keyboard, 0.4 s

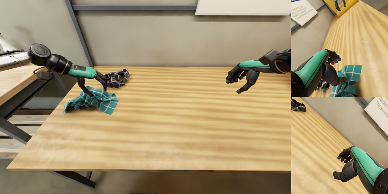R 369 265 352, -1 100 8, -8 -8 99, 45, tips 15 17 124, 21 77 125, 4 77 125, -13 77 122, -28 80 109. L -233 322 391, 10 99 8, -93 13 -34, 60, tips 15 -9 124, 21 -84 125, 4 -84 125, -12 -85 121, -28 -87 110. Base. Head 0 35. Camera 1281, 0 69 73, 100 0 0

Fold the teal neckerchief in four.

L> d5 f12 s2 k1 e16 j2 z2 index 0 -1 0 middle 0 -1 0 ring 0 -1 0 little 0 -1 0
